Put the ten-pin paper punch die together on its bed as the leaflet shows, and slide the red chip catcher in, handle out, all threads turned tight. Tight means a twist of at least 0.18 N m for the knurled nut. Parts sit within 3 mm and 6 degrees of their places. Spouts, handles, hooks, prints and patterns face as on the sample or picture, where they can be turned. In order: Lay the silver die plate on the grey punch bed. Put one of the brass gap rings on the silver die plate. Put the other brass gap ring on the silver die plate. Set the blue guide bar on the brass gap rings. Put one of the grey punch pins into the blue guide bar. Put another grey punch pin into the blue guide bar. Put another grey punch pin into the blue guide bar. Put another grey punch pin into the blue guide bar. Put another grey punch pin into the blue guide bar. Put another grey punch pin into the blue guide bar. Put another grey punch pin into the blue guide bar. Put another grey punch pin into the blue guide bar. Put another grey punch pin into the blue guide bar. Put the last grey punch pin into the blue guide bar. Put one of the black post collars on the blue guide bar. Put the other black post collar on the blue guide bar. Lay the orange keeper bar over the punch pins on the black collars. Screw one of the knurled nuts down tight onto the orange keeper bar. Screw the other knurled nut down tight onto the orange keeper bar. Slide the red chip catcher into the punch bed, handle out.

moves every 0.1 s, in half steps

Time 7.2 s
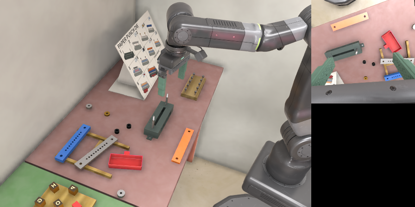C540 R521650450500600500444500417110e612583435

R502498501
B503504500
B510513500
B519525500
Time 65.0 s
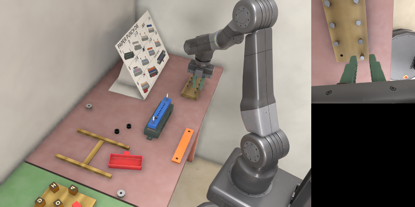C540 R560714534500600500593500464022e578592468

hold
hold
R499506497
R497514497
R497524497
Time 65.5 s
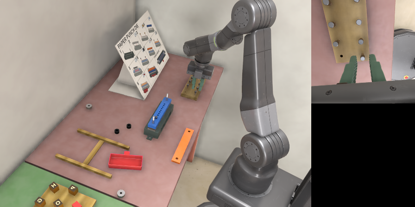C540 R560716534500600500593500464022e578593469

R497526497
R499520497
R501512498
R501506498
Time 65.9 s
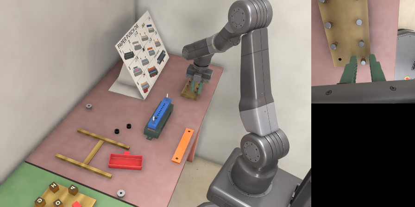C540 R559720534500600500593500464022e576595472

hold
hold
R501498498500500500478
hold
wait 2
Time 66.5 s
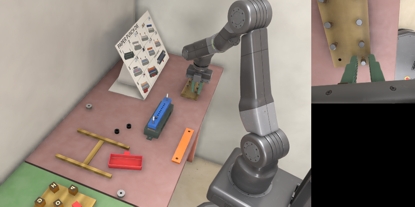C540 R559720534500600500593500464020e576595472

hold
hold
R501496498
R501484498
R501468498
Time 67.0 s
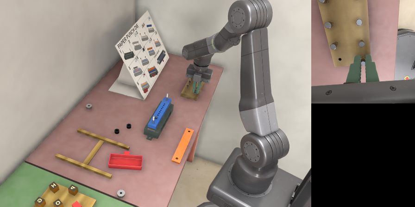C540 R559720534500600500593500464008e576594471

R501452498
R496444492
R482450474
R465462456
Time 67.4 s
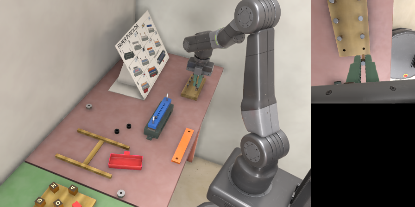C540 R558709532500600500593500464008e579590464

R448472437
R440476425
R435480420
R433484419
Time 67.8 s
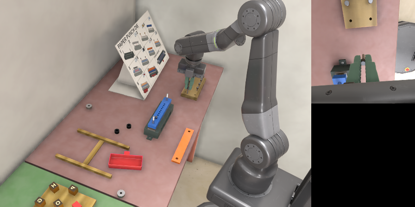C540 R546704517500600500593500464008e578587453

R433486419
R435486421
R435490421
R433492421
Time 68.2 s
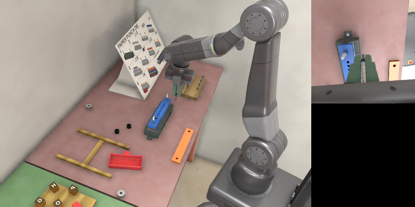C540 R533701502500600500593500464008e577585444

R433492419
R437496422
R443502429
R451510440
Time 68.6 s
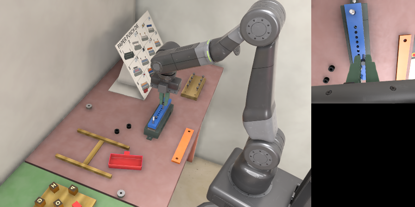C540 R518701484500600500593500464008e574584438

R470518464
R488522485
R499514497
hold
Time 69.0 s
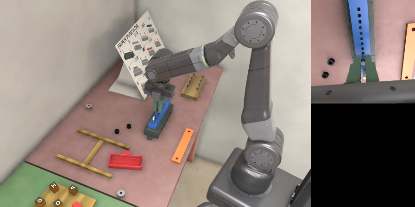C540 R514704479500600500593500464008e570585437

hold
hold
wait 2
R503500503
hold
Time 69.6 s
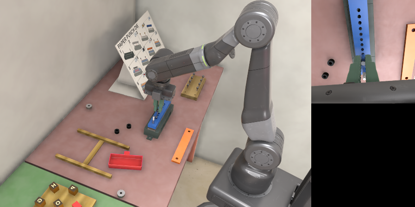C540 R514704479500600500593500464008e570585438

hold
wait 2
R501502498
R499504497
R499508497
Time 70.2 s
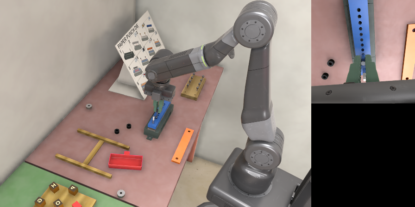C540 R514705479500600500593500464008e570586438

R501510498
R503510499
R503510499
R502510501
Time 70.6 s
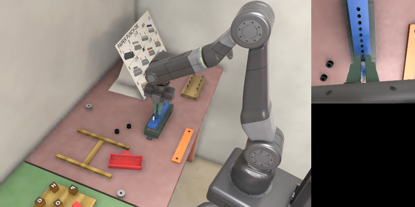C540 R514708479500600500593500464008e568586438

R502510501
R502510501
R501510498
R501510498
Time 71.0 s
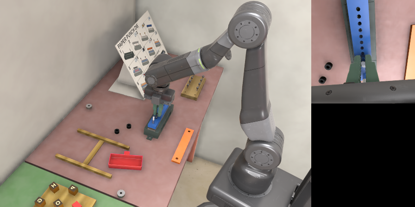C540 R514710479500600500593500464008e567587439

R503510499
R502512501
R502508501
hold
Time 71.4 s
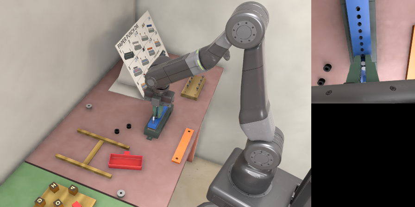C540 R514712479500600500593500464008e565588440

hold
hold
R501502498500500500514
hold
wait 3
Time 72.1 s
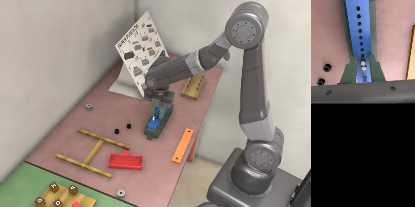C540 R514712479500600500593500464022e565588440

hold
R502496501
R502486501
R505472504
R517462523
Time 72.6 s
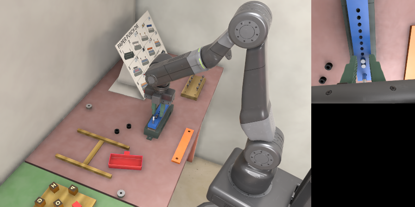C540 R514710480500600500593500464022e567587439

R529460549
R540466572
R550472586
R554482592
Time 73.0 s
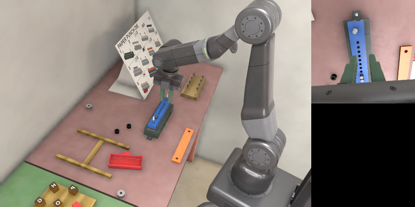C540 R523702496500600499593500464022e573586443

R554490592
R554500592
R554506592
R554512592
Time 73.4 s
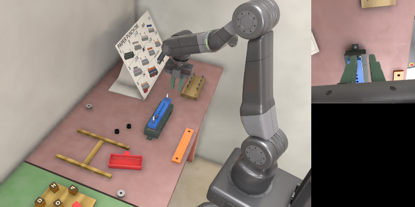C540 R535702516500600499593500464022e574587452

R552516591
R552524591
R551528588
R551534584
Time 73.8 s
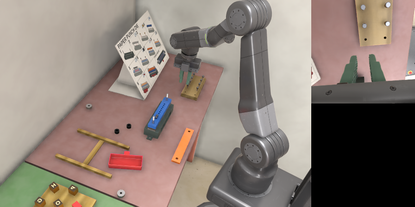C540 R545708536500600499593500464022e573592465

R547534576
R535528557
R521520535
R510510514
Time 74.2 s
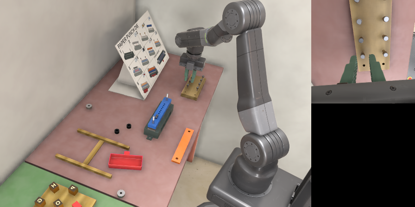C540 R552714547500600499593500464022e573598476

hold
hold
hold
hold
R499496496
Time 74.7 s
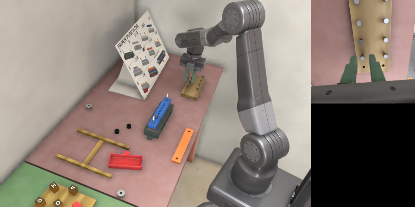C540 R552714547500600500593500464022e573598477

hold
R499498496
hold
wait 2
R499506497
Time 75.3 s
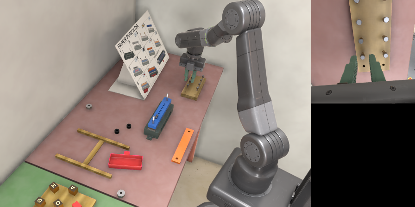C540 R552714547500600500593500464022e573598477

R499514497
R497522497
R499526496
R499522497
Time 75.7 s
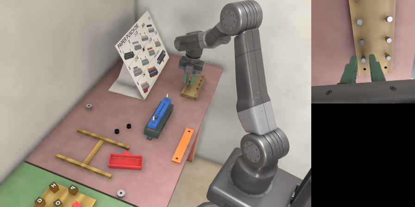C540 R551718546500600500593500464022e572600478

R501512498
R501504498
hold
hold
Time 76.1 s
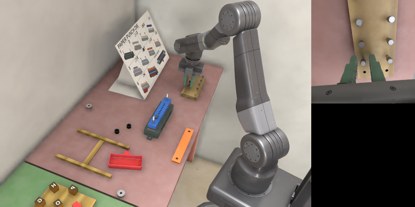C540 R551720546500600500593500464022e571601479

R501498498500500500478
hold
hold
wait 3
R501496498
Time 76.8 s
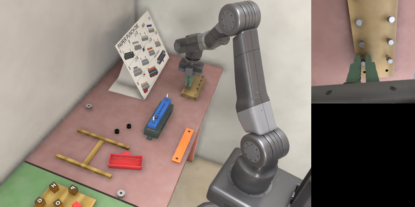C540 R551720546500600499593500464008e571601480

R501482498
R499466497
R499448496
R497440490
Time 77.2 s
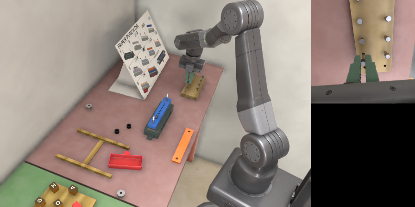C540 R551714546500600500593500464008e573598477

R485440469
R471446445
R459452426
R454458415
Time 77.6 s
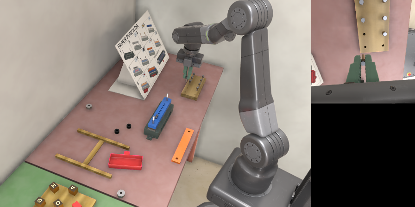C540 R547704539500600500593500464008e575592465

R451464410
R450470408
R448476407
R448482407
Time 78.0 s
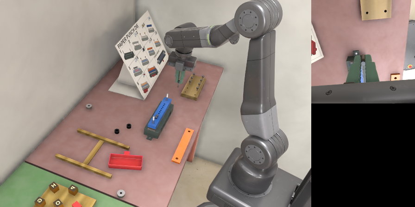C540 R535696517500600500593500464008e576587452

R448488407
R449494405
R449502405
R448510407
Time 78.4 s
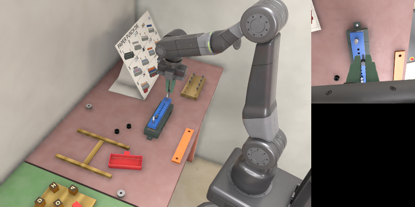C540 R525695500500600500593500464008e576584442

R452524415
R459536426
R474540453
R490536481
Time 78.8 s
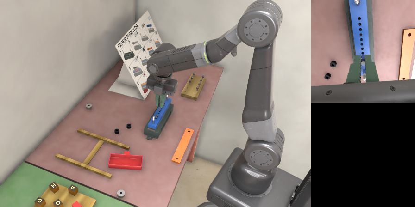C540 R515702482500600500593500464008e572585438

R499520497
hold
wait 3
R502500501
hold
